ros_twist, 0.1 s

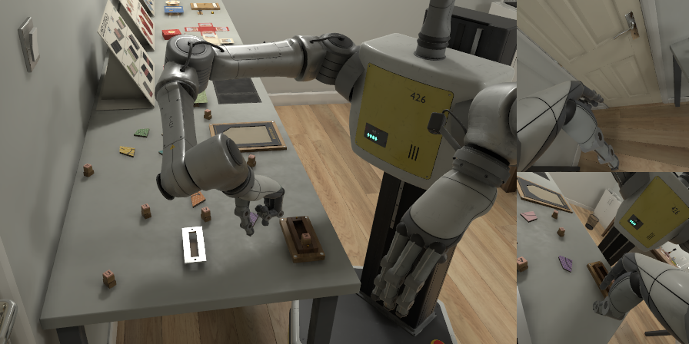R 500 -49 92, -3 2 -100, -100 -2 3, 14, tips 15 30 134, 16 72 136, 7 47 80, -11 43 71. L 552 308 264, 0 0 -100, -100 0 0, 104, tips 9 10 133, 25 -112 135, 6 -113 135, -11 -113 131. Base. Camera 1017 501 705, -57 -62 -54, -75 66 4

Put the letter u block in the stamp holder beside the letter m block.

right_twist: {linear: {x: 0.209, y: -0.106, z: -0.002}, angular: {x: 0.00, y: 0.02, z: 1.31}}
right_gripper: {position: 0.014}
right_thumb: {thumb_x: 0.000, thumb_y: 0.000, thumb_z: 0.000}
right_index: {index_x: 0.000, index_y: 0.000, index_z: 0.000}
right_middle: {middle_x: 0.000, middle_y: 0.000, middle_z: 0.000}
right_ring: {ring_x: 0.000, ring_y: 0.000, ring_z: 0.000}
left_twist: {linear: {x: 0.000, y: 0.000, z: 0.000}, angular: {x: 0.00, y: 0.00, z: 0.00}}
left_gripper: {position: 0.104}
left_thumb: {thumb_x: 0.000, thumb_y: 0.000, thumb_z: 0.000}
left_index: {index_x: 0.000, index_y: 0.000, index_z: 0.000}
left_middle: {middle_x: 0.000, middle_y: 0.000, middle_z: 0.000}
left_ring: {ring_x: 0.000, ring_y: 0.000, ring_z: 0.000}
cmd_vel: {linear: {x: 0.000, y: 0.000}, angular: {z: 0.00}}
